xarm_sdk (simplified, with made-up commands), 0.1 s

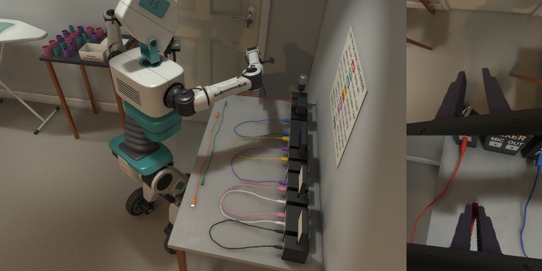R 617 -239 94, 17 -25 -95, -83 -56 0, 9. L 408 287 170, 21 21 -96, 71 -71 0, 30. Base. Camera -657 -1066 1159, 51 53 -68, 71 -71 -2
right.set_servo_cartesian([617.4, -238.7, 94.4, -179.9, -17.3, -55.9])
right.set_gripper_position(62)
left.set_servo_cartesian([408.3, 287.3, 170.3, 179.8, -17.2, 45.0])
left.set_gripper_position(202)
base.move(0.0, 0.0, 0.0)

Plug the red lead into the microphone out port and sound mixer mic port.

right.set_servo_cartesian([628.9, -281.5, 86.4, -179.9, -17.3, -56.9])
right.set_gripper_position(0)
left.set_servo_cartesian([408.4, 287.4, 170.2, 179.8, -17.2, 45.0])
